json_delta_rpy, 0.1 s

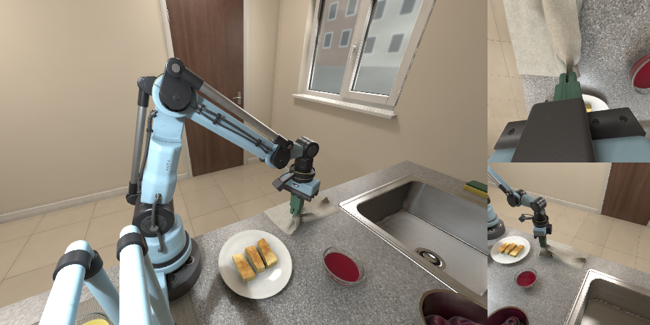R 383 -31 995, 1 0 -100, 31 -95 0, 3. Camera 40 -358 1404, 39 79 -47, 90 -44 0

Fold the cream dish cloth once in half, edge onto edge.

{"arm": {"position": {"x": -5.2, "y": 11.0, "z": -6.5}, "rotation": {"roll": 0.1, "pitch": 0.2, "yaw": -2.5}, "grip": 0.05}}
